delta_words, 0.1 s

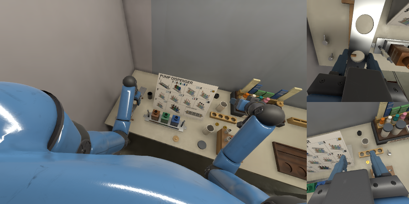R 454 531 323, 24 71 66, 94 0 -34, 61. L -133 734 452, 1 100 3, 92 0 -39, 49. Base. Head 18 58. Camera 1688, 0 85 52, 100 0 0

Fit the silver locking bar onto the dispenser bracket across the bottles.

R near 1 L right 37 up 15 near 43 tipaway 3 cw 18 close 10 B500500500
